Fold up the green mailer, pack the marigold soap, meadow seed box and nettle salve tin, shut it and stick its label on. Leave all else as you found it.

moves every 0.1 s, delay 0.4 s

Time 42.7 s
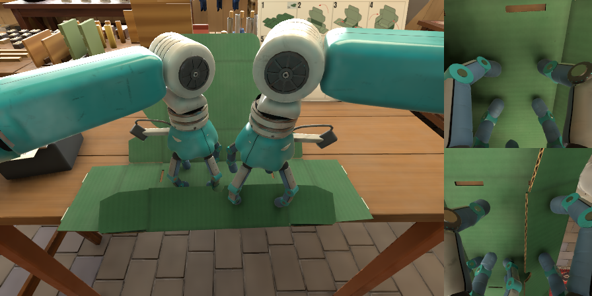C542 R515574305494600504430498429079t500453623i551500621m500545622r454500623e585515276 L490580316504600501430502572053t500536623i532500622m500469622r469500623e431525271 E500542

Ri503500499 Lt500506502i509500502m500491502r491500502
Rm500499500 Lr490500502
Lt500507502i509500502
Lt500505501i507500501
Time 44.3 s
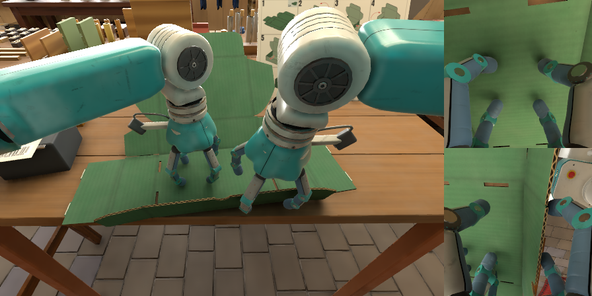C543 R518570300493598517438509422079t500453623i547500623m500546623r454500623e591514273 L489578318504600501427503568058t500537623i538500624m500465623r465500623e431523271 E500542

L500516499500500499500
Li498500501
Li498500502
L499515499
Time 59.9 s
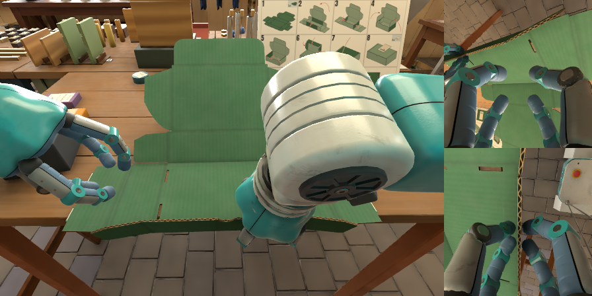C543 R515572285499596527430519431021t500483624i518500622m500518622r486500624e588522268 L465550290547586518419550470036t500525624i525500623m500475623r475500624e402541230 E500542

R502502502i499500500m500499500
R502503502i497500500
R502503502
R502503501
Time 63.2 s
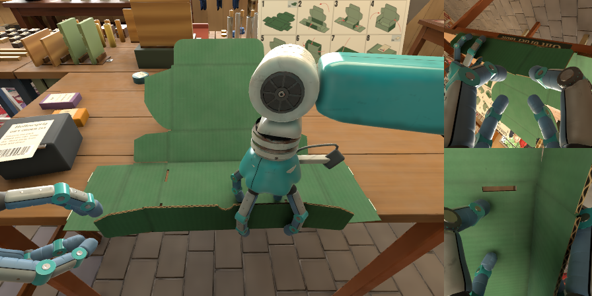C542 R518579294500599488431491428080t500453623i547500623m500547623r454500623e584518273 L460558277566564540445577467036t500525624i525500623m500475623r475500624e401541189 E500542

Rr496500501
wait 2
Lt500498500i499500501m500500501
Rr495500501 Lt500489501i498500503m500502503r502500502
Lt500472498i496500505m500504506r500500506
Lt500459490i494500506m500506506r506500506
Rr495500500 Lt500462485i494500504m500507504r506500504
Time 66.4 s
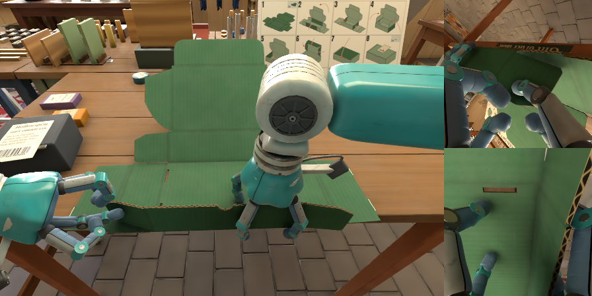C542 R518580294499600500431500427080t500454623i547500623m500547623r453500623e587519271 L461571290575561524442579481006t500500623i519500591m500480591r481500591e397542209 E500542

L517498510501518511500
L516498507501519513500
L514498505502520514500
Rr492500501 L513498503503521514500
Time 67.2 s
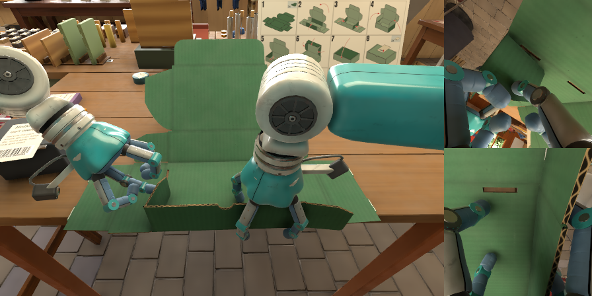C542 R518580294499600500431500427080t500454623i547500623m500547623r453500623e586519271 L474570299561578487424562518006t500500623i519500591m500480591r481500591e401535247 E500542

Rt500496501 L512499497504524506500
L512500495501525503500
L512500493498525499500
Rr492500501 L512500491497524497500
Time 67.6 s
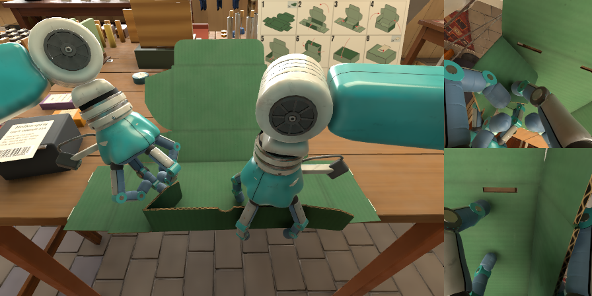C542 R518580294499600500431500427080t500454623i547500623m500547623r453500623e586519271 L478570299539589476426546548005t500500623i519500591m500480591r481500591e407529260 E500542

L512500487496522497500
L510500487497517498500
L505500493498509500500
L499499501500498501500
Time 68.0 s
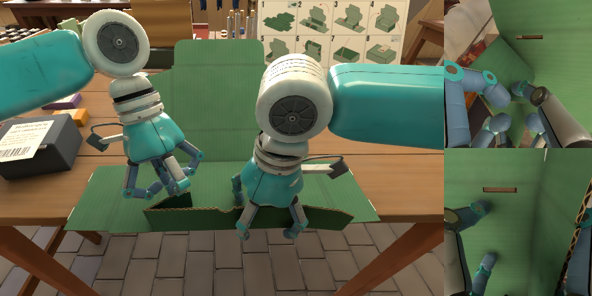C542 R518580294499600501431500427080t500454623i547500623m500547623r453500623e586519271 L483570296524591467446541574005t500500623i519500591m500480591r481500591e414525267 E500542

L492497508502484502500
L486495514504474503500e481508487
Rt500495501 L484493515505470503500
L485492512503470501500
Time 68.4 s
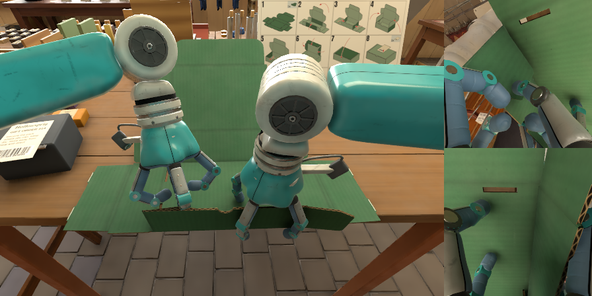C542 R518580294499600501431500427080t500454623i547500623m500547623r453500623e586519271 L487570291517589458467545583006t500500623i519500591m500480591r481500591e419523270 E500542

L486489509499470497500
L486487506496471493500
Rt500495500 L486484503495471492500t500501500
L487482501495471491500
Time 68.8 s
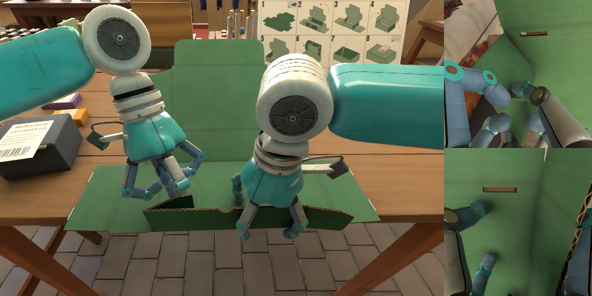C542 R518580294499600501431500427080t500454623i547500623m500547623r453500623e587519271 L482568296526592469441540570006t500500623i519500591m500480591r481500591e413526266 E500542

L489479501497471491500
Ri499500499 L485482504498471492500
L476492514499471492500t500499500e488511470
L468501524501471492500e490510469
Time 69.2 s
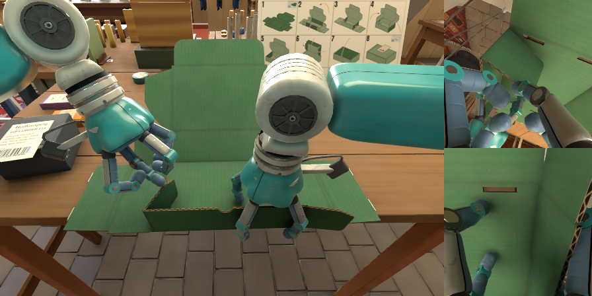C542 R518580294499600501431500427080t500454623i547500623m500547623r453500623e586519271 L476563299544588481420548536005t500500623i519500591m500480591r481500591e404530257 E500542

L463507529501471493500e492508472
L463511533501473494500
L469516537501480496500
Ri501500501 L477521542501488497500
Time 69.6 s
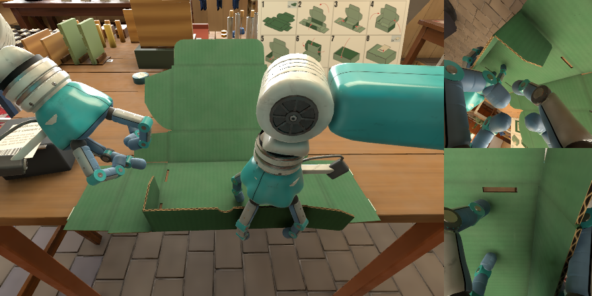C542 R518580294499600501431500428080t500454623i546500623m500547623r453500623e587519271 L469556302559581501419559499006t500500623i519500591m500480591r481500591e397534245 E500542

Rt500495500r492500500 L484525546501495499500
L490524540
L496513522
hold
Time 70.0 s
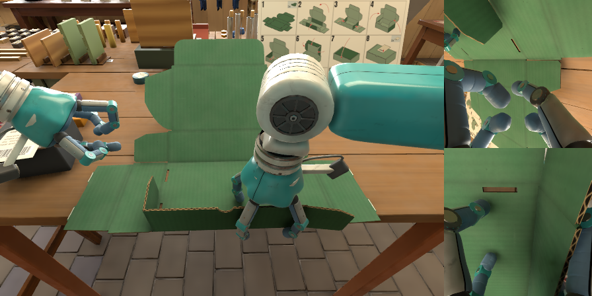C542 R518580294499600501431500428080t500454623i546500622m500547623r453500623e587519271 L454561316561575526431566471005t500500623i519500591m500480591r481500591e395536237 E500542

hold
hold
Rt500494501i499500500r492500501 L503508506
L507516512
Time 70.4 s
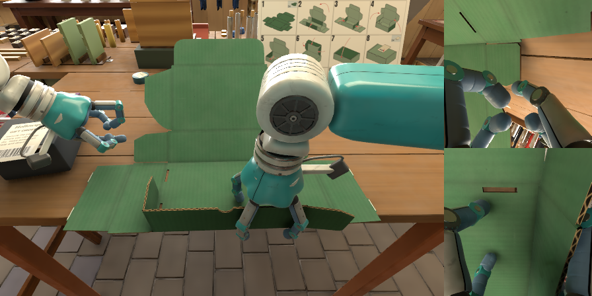C543 R518580294499600500431500428080t500454623i547500623m500547623r453500623e587519271 L450569331561574528433567468005t500500623i519500591m500480591r481500591e399534246 E500542

L511517513
L513513511
L516506505
L521500499
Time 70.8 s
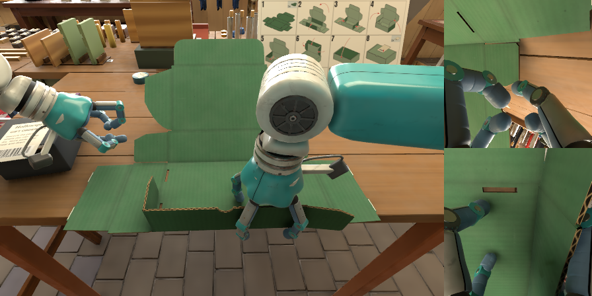C542 R518580294499600500431500427080t500453623i547500623m500547623r453500623e587519271 L450571332561574529433567468005t500500623i519500591m500480591r481500591e399534247 E500542

L518492492t500499500
Rt500501501i494500500m500495500r505500501 L511486486
Rt500507500i489500499m500489499r514500500 L509484484500501497500
Rt500509499i488500498m500488498r516500499 L511485484501501496500
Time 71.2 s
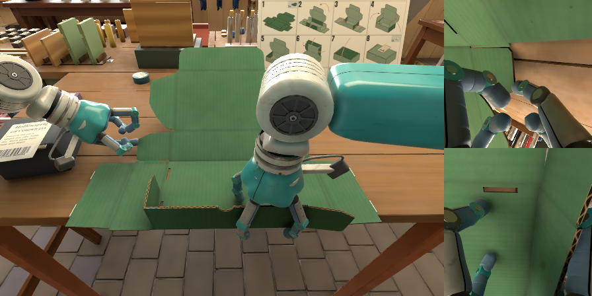C543 R518580294499600501431500428080t500453623i547500623m500547623r452500623e587519271 L454576337560574529433567468007t500501623i519500591m500480591r481500591e404534251 E500542

Rt500510500i490500499m500490499r518500499 L513487486501503495500
Rt500512500i491500499m500492499r519500499 L515488487501505496500
Rt500511499i492500499 L517489489501505500500
Rt500509500i495500500m500501500r507500500 L519491491501502506500t500502501e507502501
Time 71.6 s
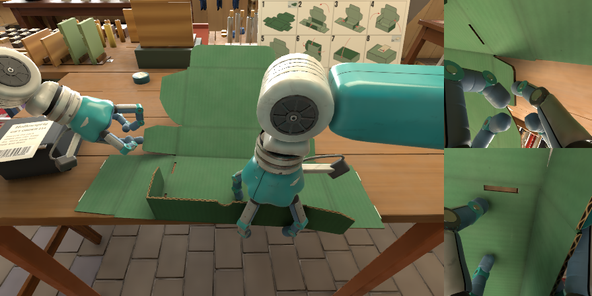C542 R518580294499600501430500428077t500451623i542500623m500542623r449500623e587519271 L458571332561573529434568469005t500499623i519500591m500480591r481500591e403536248 E500542

Rt500507500i497500500m500503501r501500501 L521492493499498512500e511502506
Rt500505500i499500500m500504501r499500501 L522494494498494517500e515500512
Rt500504500i499500500m500505500r497500501 L520496498498490521500t500501500e520498517
Ri501500500m500504500 L518498501498487523500
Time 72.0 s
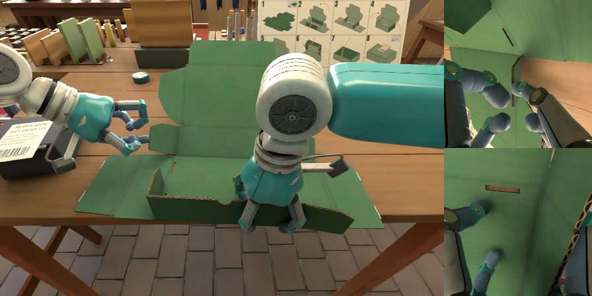C543 R518580294500600501431501428066t500453623i538500623m500533622r463500622e586519271 L464566327565571528435571473005t500499623i519500591m500480591r481500591e403537244 E500542

Rt500503500m500503500r496500501 L518499502498485523500
Ri501500500m500502500 L518501503498485522500
Rm500502500r495500501 L517503504499485520500
Ri501500500 L517504506500486517500
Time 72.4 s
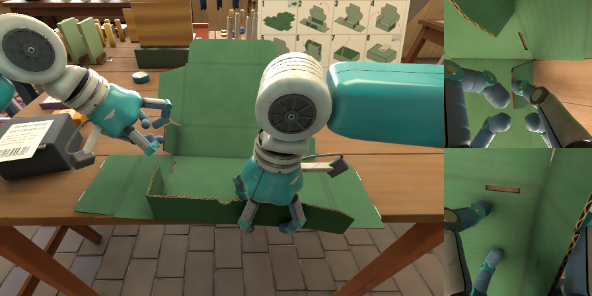C543 R518580294500600501431500428068t500454623i539500623m500536623r463500622e586519271 L472564324545584530422553467006t500500624i519500591m500481591r481500591e410537249 E500542

Rt500502501 L516507508500492510500
Rm500501500 L515510510t500499499
L512513511
L510513511500500500500
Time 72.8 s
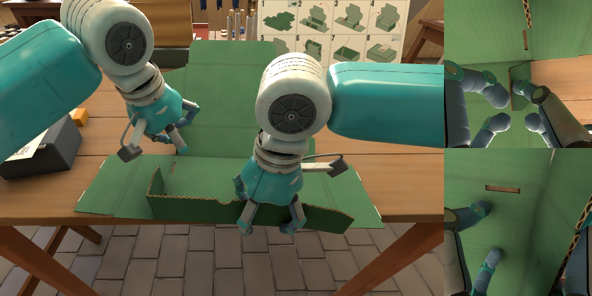C543 R518580294500600501431500428071t500454622i540500623m500539623r463500622e586519271 L479565325508594534419526448007t500501624i519500591m500481591r481500591e424534258 E500542

L506508507t500499500
L500500502500500499500
L490489491501500496500
L480480482502501492500
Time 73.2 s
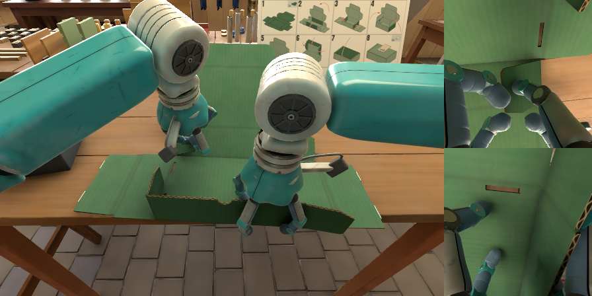C543 R518580294500600501431501428072t500454622i540500623m500540623r463500622e586519271 L485569329497594534421519442006t500500623i519500591m500481591r481500591e433531263 E500542

L474481484502509485500
L473485491501517479500
L475489497501520476500
L477490500502519475500
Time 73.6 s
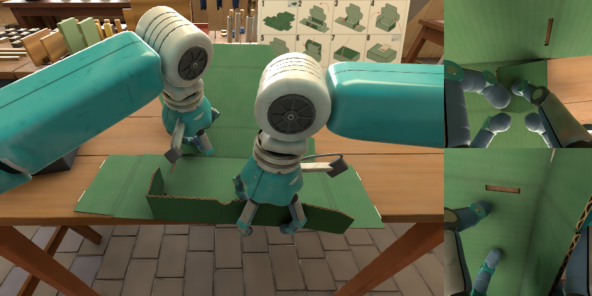C543 R518580294500600501431500427072t500454622i540500623m500540623r463500622e586519271 L485570329499594535421521442006t500500623i519500591m500481591r481500591e432531262 E500542

L476490499502518474500
L474488495502516476500
L474485482499513488500
L475483469497511502500
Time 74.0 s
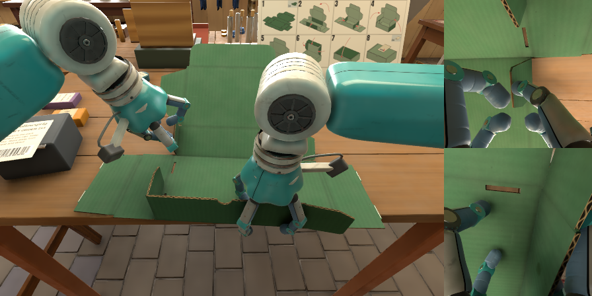C543 R518580294500600501431501428073t500454622i540500623m500540623r463500622e586519271 L475563325532589533421544459005t500500623i519500591m500481591r481500591e414536253 E500542

L476482462496511509500e475492489
L476484462496511510500
L477491469501515514500
L479499477506520518500
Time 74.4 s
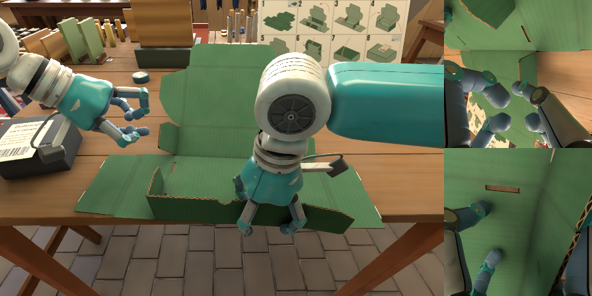C543 R518580294500600501431501428073t500454622i540500623m500540623r463500622e586519271 L464558321563574523430568477005t500499623i519500591m500481591r481500591e400535245 E500542

L482504483509522519500
L483506486510523520500
L483507487510523520500
L484507487510523520500
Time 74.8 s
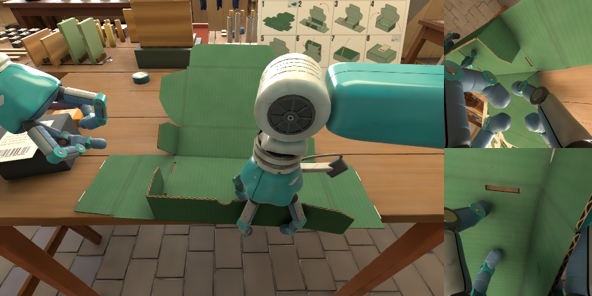C543 R518580294500600501431501427073t500454623i540500623m500540623r463500622e586519271 L454552306554583512417555490005t500499623i519500591m500481591r481500591e389531241 E500542

L484507486511523520500
L483508486511523519500
L483508486510522519500
L485507487510521518500e490492494
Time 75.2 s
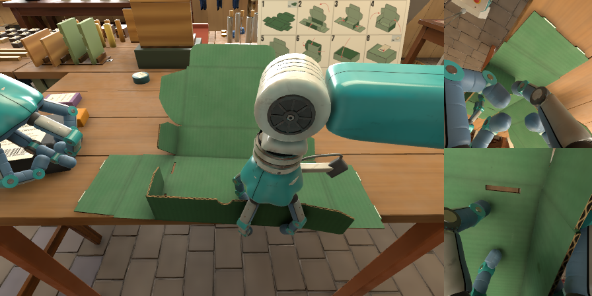C543 R518580294500600501431501427073t500454623i540500623m500540623r463500622e586519271 L445555299531595511407527526005t500499623i519500591m500481591r481500591e381524243 E500542

L491503492506513511500
L497501497502505504500
hold
L500499501
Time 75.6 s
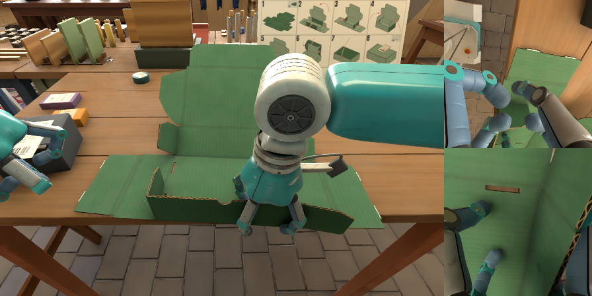C543 R518580294500600501431501427073t500454623i540500623m500540623r463500622e586519271 L437558293507598521419494558005t500499623i519500591m500481591r481500591e375518242 E500542

Lt500501500
Lt500511504i503500509m500497509r497500509
Lt500532508i517500526m500483526r483500526
Lt500555505i540500532m500461532r461500532
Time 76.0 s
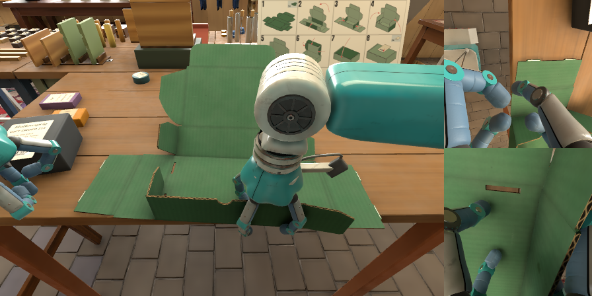C543 R518580294500600501431501427073t500454623i540500623m500540623r463500622e586519271 L435560292500597526428482567005t500499623i519500591m500481591r481500591e373517240 E500542

Lt500557497i547500521m500453521r453500521
Li533500506m500467507r467500507
Lt500521493i518500498m500482499r481500499
hold
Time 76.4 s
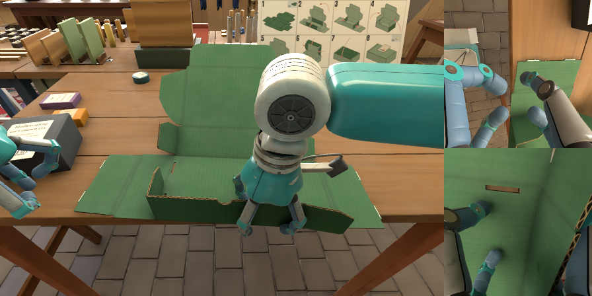C543 R518580294500600501431501427073t500454623i540500623m500540623r463500622e586519271 L435559292500597526428482567036t500521630i528500610m500472610r472500610e373517240 E500542

Lm500496499
L501500503t500496500i496500500m500504500r504500500
L503502517502501502500t500487500i488500500m500512500r512500500
L506503532505502503500t500487500i488500500
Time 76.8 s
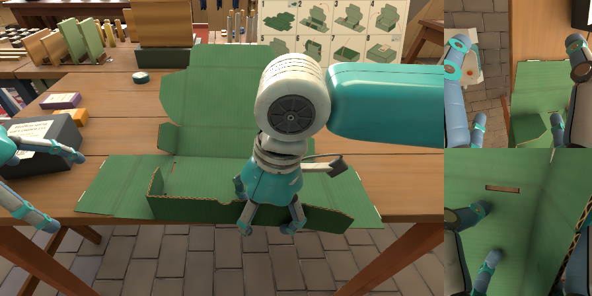C543 R518580294500600501431501427073t500454623i540500623m500540623r463500622e586519271 L435559292500597526428482567126t500571624i570500624m500430624r429500624e373517240 E500542

L508504539506502503500t500490499i489500499m500510499r510500499
L507504540506502503500t500494500i489500500m500510500r510500500
L507504540506503503500t500496500i489500500m500511500r511500500
L508504540506503503500t500496500i495500500m500510500r511500500
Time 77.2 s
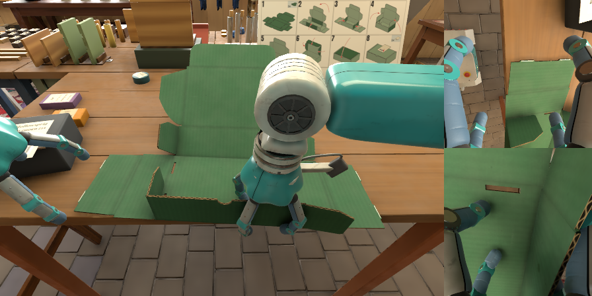C542 R518580294500600501431501427073t500454623i540500623m500540623r463500622e586519271 L436560297498596528429479567113t500563624i563500624m500436624r436500624e374518242 E500542

L507504540506502504500t500495500i495500500m500504500r504500500
L507504539506502504500t500493500m500503500r504500500
L508504539506503503500t500497500i488500499m500511499r510500499
L508503540506503503500t500501500i499500500m500502500r502500500
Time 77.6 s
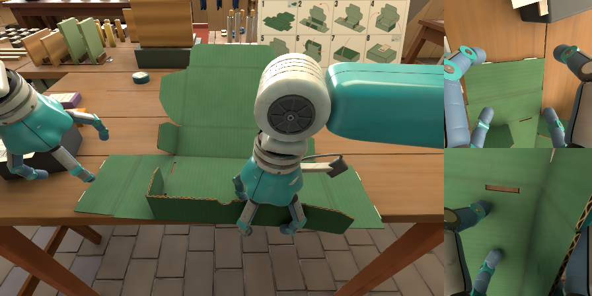C543 R518580294500600501431501427073t500454623i540500623m500540623r463500622e586519271 L439562314495593537433470568092t500555623i550500623m500449623r448500623e381518252 E500542

L507504540506502503500t500501500i499500500m500501500r501500500
L506505537506502503500t500497500i504500500m500496500r497500500
L504512522504502502500r498500500
L502519507i502500500
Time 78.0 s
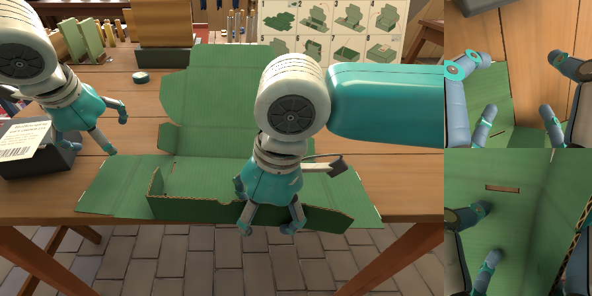C543 R518580294500600501431501427073t500454623i540500623m500540623r463500622e586519271 L442564331492589545437461567079t500549623i543500623m500457623r456500623e389517261 E500542

L500522500
L500521499
L499513494
L497504488
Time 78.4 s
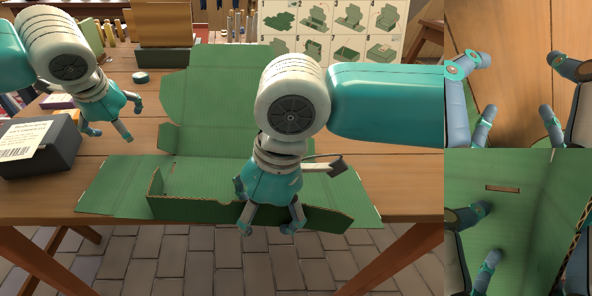C543 R518580294500600501431501427073t500454623i540500623m500540623r463500622e586519271 L445569343490586550440454566080t500547623i546500623m500454623r454500623e396516267 E500542

L495501485e491506488
L493501484m500496501
L493501485m500495501
L493500486m500494501
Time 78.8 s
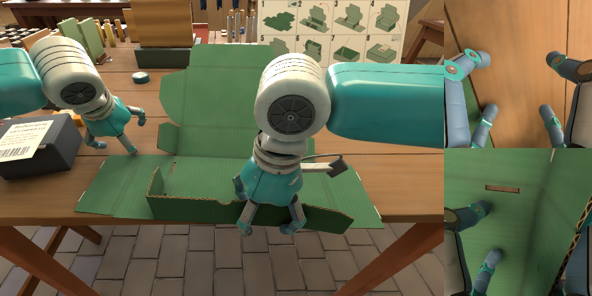C543 R518580294500600501431501427073t500454623i540500623m500540623r463500622e586519271 L445575342490586551440454566077t500547623i546500623m500456623r454500623e398519265 E500542

L495500490m500492500
L497499495m500492500
L499488496m500492500
L500476491m500492500
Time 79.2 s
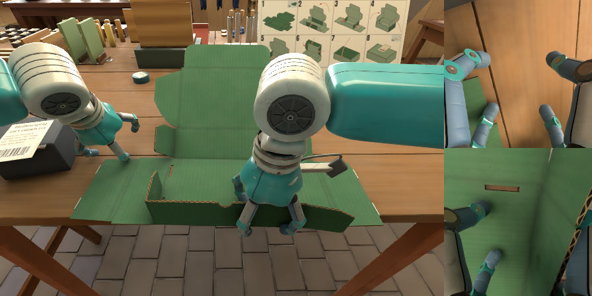C543 R518580294500600501431500427073t500454623i541500623m500540623r462500622e586519271 L442575336491585551440454566076t500547623i546500623m500457623r454500623e394521261 E500542

L501473474m500493500
L501479456m500498500
L501487446m500503500
L502493443
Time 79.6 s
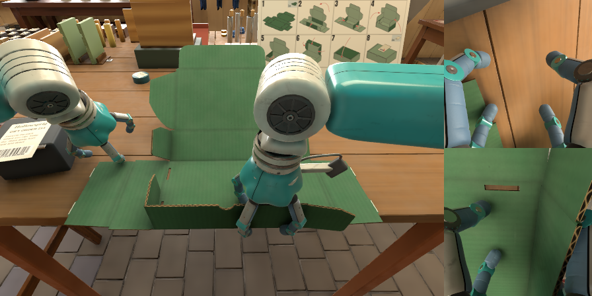C543 R518580294500600500432500427072t500455622i541500623m500540623r462500622e586519271 L441572334490585551440454566079t500547623i546500623m500454624r454500623e392521259 E500542

L502497442m500503500e488509470
L502498446e491510471
L501499467
L501500489
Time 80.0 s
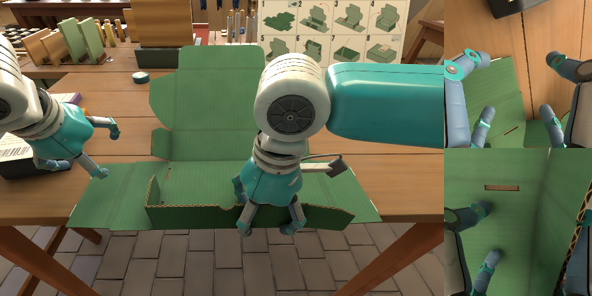C543 R518580294500600501432500427072t500455622i541500623m500540623r462500622e586519271 L441565315490585551440454566082t500547623i546500623m500451623r454500623e384520253 E500542

hold
hold
L501506488505496492500
L501513477510493485500
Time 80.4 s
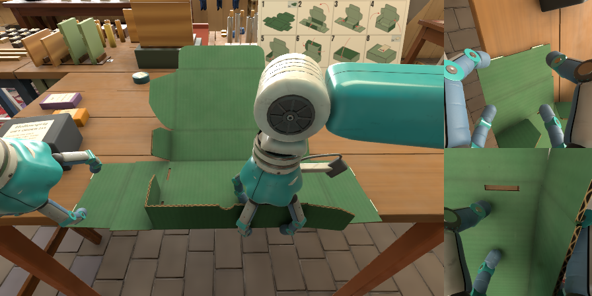C542 R518580294500600501432500427072t500455622i541500623m500540623r462500622e586519271 L442564296490585551440454566081t500547623i546500623m500453623r454500623e380523242 E500542

L500518479509495488500
L501520491507498494500
L501522499505499498500
L500522501505500499500
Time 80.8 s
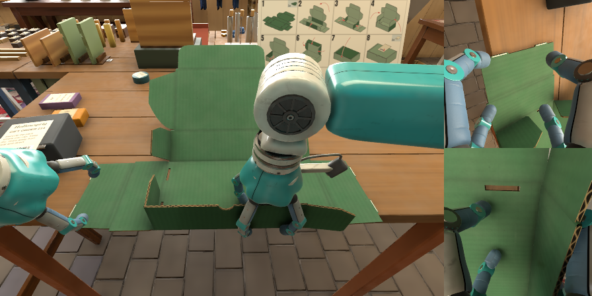C543 R518580294500600500432500427072t500455622i541500623m500540623r462500622e586519271 L442566293495584555434456561080t500547623i546500623m500453623r454500623e378524239 E500542

L500522501505500500500
L501520502504500500500
L501512502503500500500
hold
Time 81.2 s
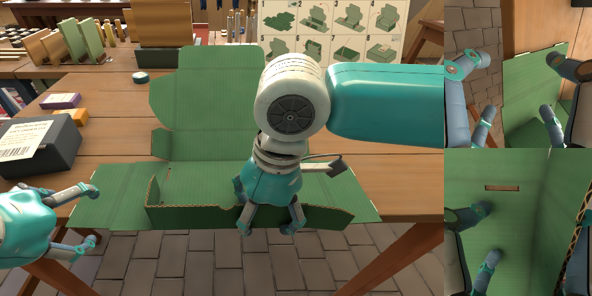C543 R518580294500600500432500427072t500455622i541500623m500540623r462500622e586519271 L442575289500578563428456554080t500547623i546500623m500453623r454500623e376527226 E500542

hold
L500499500
L500499501
L500499507
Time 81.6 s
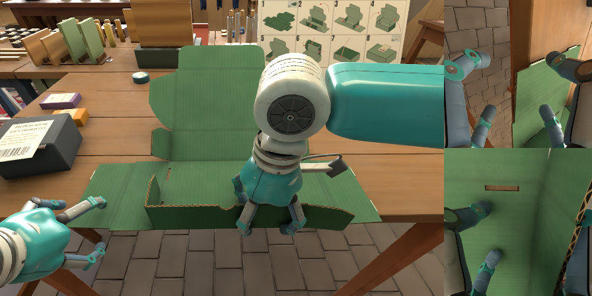C543 R518580294500600501432500427072t500455622i541500623m500540623r462500622e586519271 L442582290500574567428453552080t500547623i546500623m500453623r454500623e378529223 E500542

L499499515
L499499519
L500499519
L500496513
L500492505
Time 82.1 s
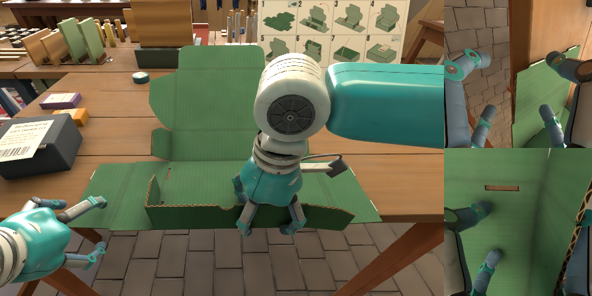C542 R518580294500600501432500427072t500455622i541500623m500540623r462500622e586519271 L442582291500574567428453552081t500547623i546500623m500453623r454500623e378529223 E500542

L500485500
L500478500500499501500
L502475500500497504500
L505475500500495506500m500501500
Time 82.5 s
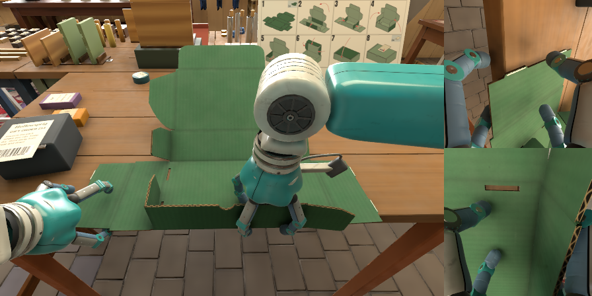C543 R518580294500600501432500427072t500455622i541500623m500540623r462500622e586519271 L442582298500574567428453552080t500547623i546500623m500453623r454500623e379529228 E500542

L508475499500493508500
L510475499499491510500m500502499
L511476499499491510500m500503499
L510477500498492509500
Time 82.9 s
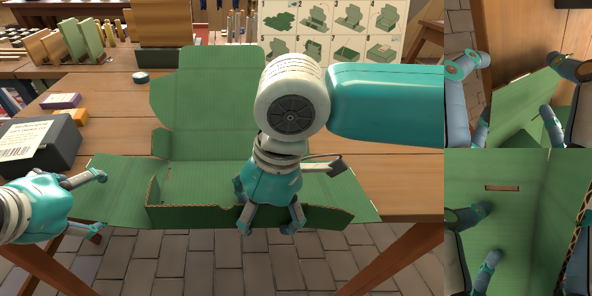C543 R518580294500600501431500427072t500455622i541500623m500540623r462500622e586519271 L442574298496574567429451550081t500547623i546500623m500452623r454500623e379528230 E500542

L504477502496497502500m500503500
L497478504494503495500
L494482505492507490500
L496486506491509487500m500503501
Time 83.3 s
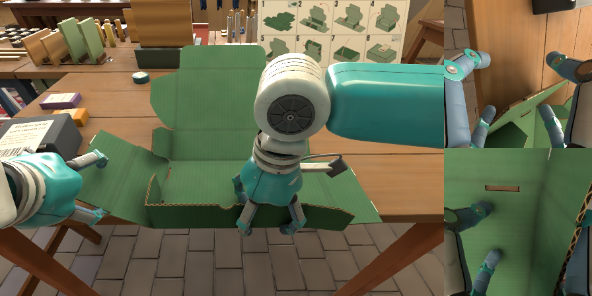C543 R518580294500600501431500427072t500455622i541500623m500540623r462500622e586519271 L446564297479573565430442543081t500547623i546500623m500452623r454500623e389533237 E500542

L500490506491509486500
L503493505490508486500
L507496505489507486500
L509497506489507486500
